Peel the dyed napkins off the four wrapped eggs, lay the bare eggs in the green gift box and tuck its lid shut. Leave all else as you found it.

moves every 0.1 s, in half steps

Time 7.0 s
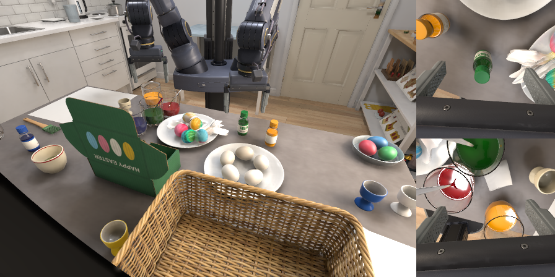C536 R442578452500600500400500500110e432469512 L529587408500600500400500501110e555485467

R501498501 L501498501
R501494501 L501494501
R501480501e500482497 L501480501e500482500
R501464501e500464497 L501462501e499464499
R500452503e500456500 L501452501e500456500
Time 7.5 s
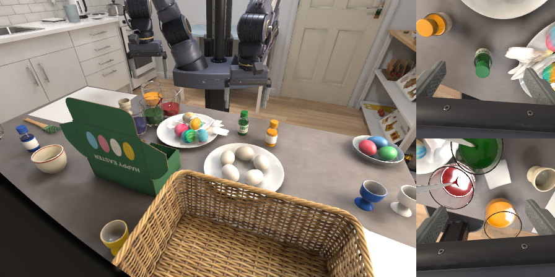C536 R443572452500600500400500500110e432465512 L529581408500600500400500501110e555481467

R500448503e500458506 L500448503e501456501
R501452501e500460503 L500452503e501458501
R501458501e500460497 L501458501e499462499
R501462501e500460494 L501464501e499464496
R501472501e499462487 L501474501e499466493
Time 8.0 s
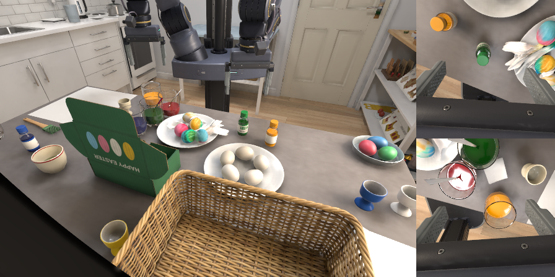C536 R442561452500600500400500500110e432453513 L529570407500600500400500501110e556469468

hold
L501498501
hold
hold
hold
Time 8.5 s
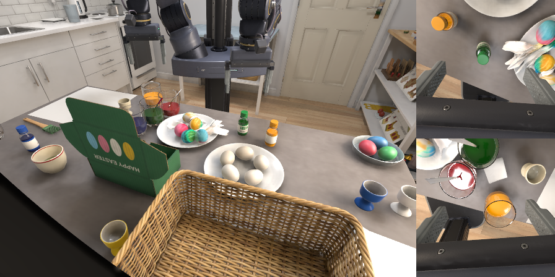C536 R442560452500600500400500500110e432451512 L529569408500600500400500501110e555467467

B501500498
B506500489
B514501473
B521502457
B527501445
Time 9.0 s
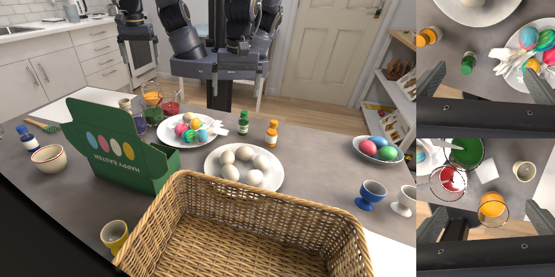C536 R435560453500600500401500510110e431451512 L517569400500600500401500510110e550467458

B532501436
B534501434
B532501436
B530501440
B524501452
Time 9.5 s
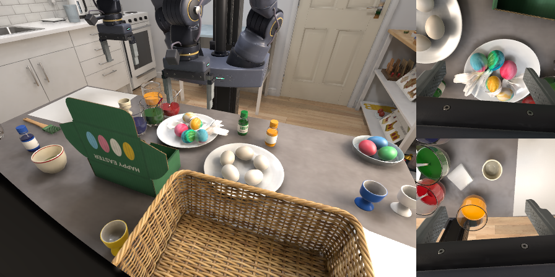C536 R416560456500600500406500533110e426451515 L483569385500600500406500533110e529467435

B516501467
B508501484
hold
hold
hold
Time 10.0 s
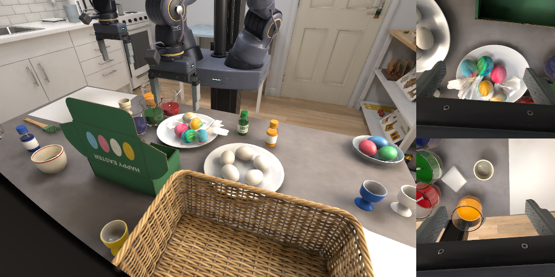C536 R413560458500600500407500537110e425451516 L477569384500600500407500538110e523467429

hold
R539508477486502505484 L503516511500506500484
R575516454473502512469 L505534523500514500468
R592518446467502515500 L508542528500516500500
R588518447469502513460 L506538527500516500460
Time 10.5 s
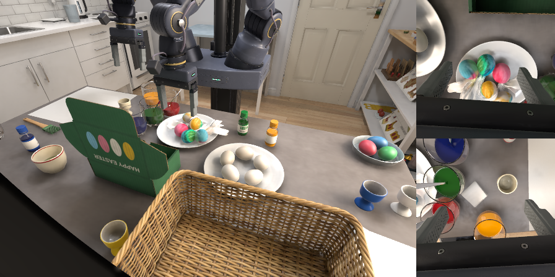C536 R427563448491598482408499539100e426450514 L477576388500600500411500546085e522468429

R583516448470502512460 L505538526500516500470
R583516448470502512460 L504538524500514500469
R577514454471502511469e551494429 L504534524500514500500
R576514458473502509500 L504532524500514500500
R563510465477502508500 L504526518499510501500
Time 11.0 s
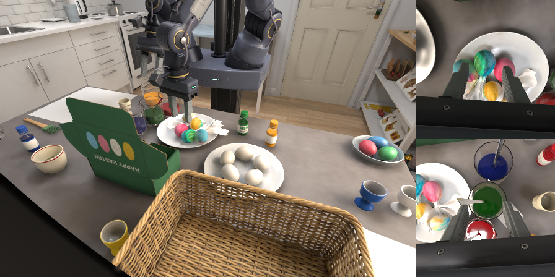C536 R446568436482590460408499540048e437449497 L478585394501600500418501557046e520470427

R537504478484502504500 L503516511500506503500
R513498493
L500498503500500500500
R499498501500500500500
L501498501
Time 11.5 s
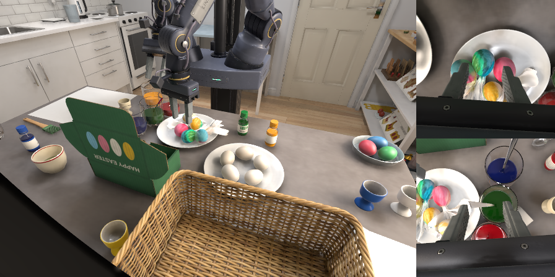C536 R451568433480587454409500541048e441450492 L478587395500600500419500559046e520470427

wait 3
R501498504
L501498501
hold
hold
L501532501500502500500
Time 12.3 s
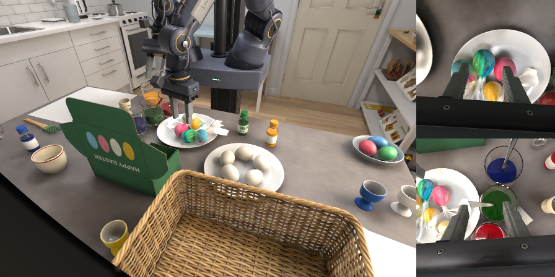C536 R451568433480587454409500541048e441450493 L478587395500600500419500559046e520470427

L503564500500506500500
L504572499
L501558499500504500500
L501550501
L501542501499500501496
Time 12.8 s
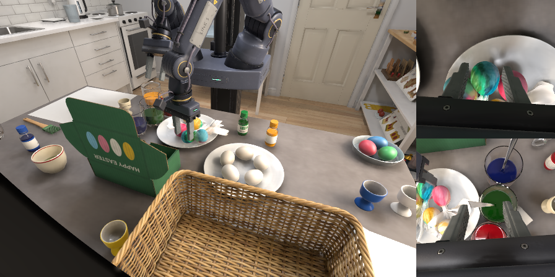C536 R451568433480587454409500541048e441450493 L478604395500600501422500562046e514480421

L501526501
hold
R501498501
L501498501500500500496
hold
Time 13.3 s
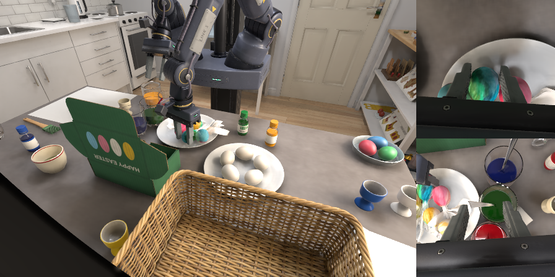C536 R451568433480587454409500541048e441450493 L478607395500600500421500562039e513483420

L501498501500500500496
hold
L501498501500500500496
hold
L501500501500500500496
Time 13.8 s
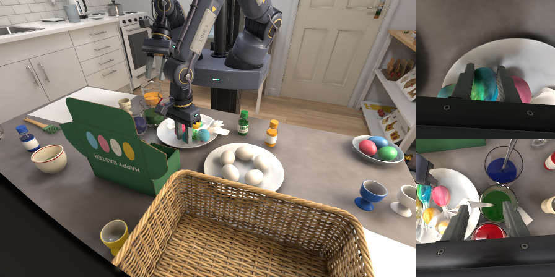C536 R451568433480587454409500541048e441450493 L479607395500600500421500562031e513483420

hold
L501498501500500500496
L501498501
L501498501500500500496
hold
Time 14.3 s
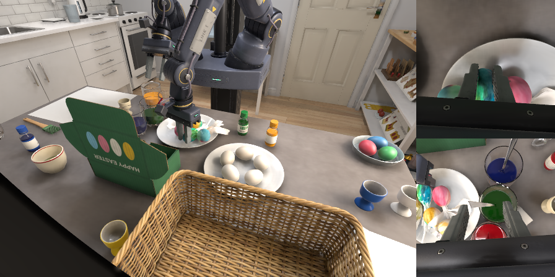C536 R451568433480587454409500541048e441450493 L479607395500600500421500562020e513483420

L501500501500500500496
hold
L501498501500500500496
hold
L500498503500500500497
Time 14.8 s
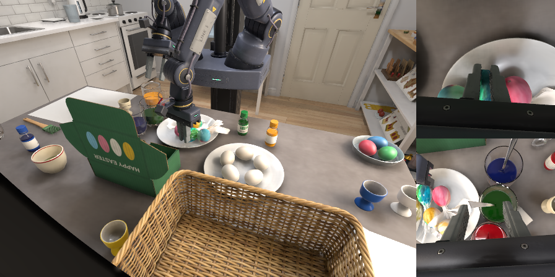C536 R451568433480587454409500541048e441450493 L479607395500600500421500562012e513483420

hold
L501500501499500499497
hold
L500498500500500500497
hold
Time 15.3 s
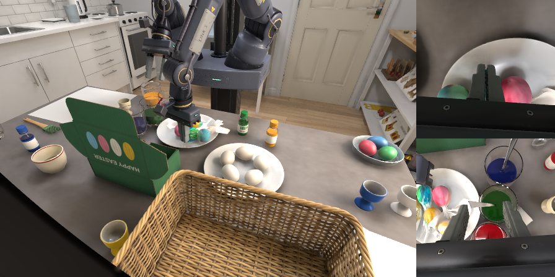C536 R451568433480587454409500541048e441450493 L479607395500600500421500562002e512483420

L501498501
L501498501499500501506
hold
L501500501500500500500
hold
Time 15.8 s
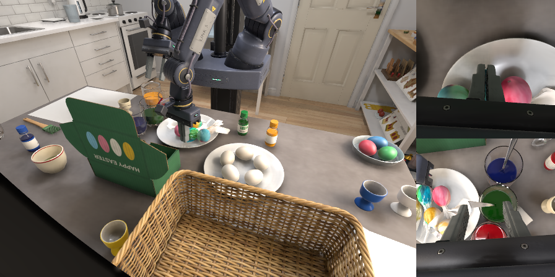C536 R451568433480587454409500541048e441450493 L479607395500600500421500562002e513483420

hold
L500498503
hold
L501498501
hold
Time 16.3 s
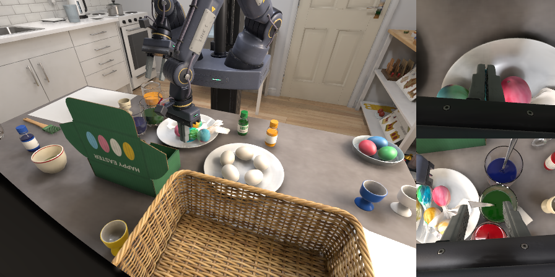C536 R451568433480587454409500541048e441450493 L479607395500600500421500562002e513483420

R507500499 L501498501501498499504
R537510484499502501500 L499494499510494493500
R569518468496502501500 L496490496519488488500
R587524458494502503500 L496490493523484486500
R587522458494502503500 L494490494523484486500
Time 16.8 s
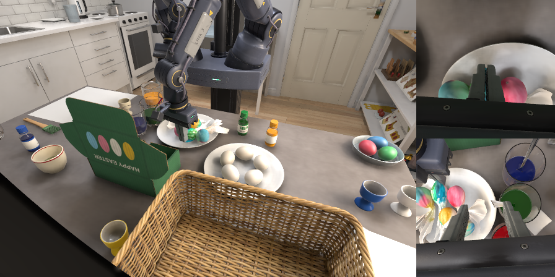C536 R461571428478586453409500542048e450453481 L478606394506599510417500556002e512487417

R584522461494502503500 L494488494524486485500
R583522462494502503500 L494490494524488485500
R587524461493502501500 L494492494524488485500
R577526459e569538459 L496492496524490485500
R532542447497500500500 L499494499517494492500
